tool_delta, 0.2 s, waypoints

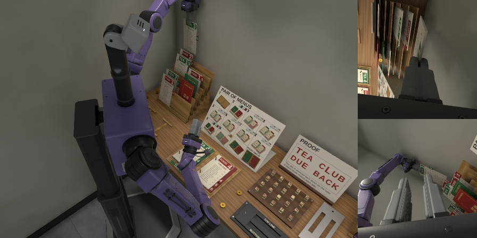R 89 896 851, 25 -52 81, 58 76 31, 22. L 64 660 1429, 2 100 2, 75 -3 66, 2. Base. Camera 1177, 0 72 70, 100 0 0

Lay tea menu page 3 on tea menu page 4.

R500500499 L434460489519487499498 B500500500
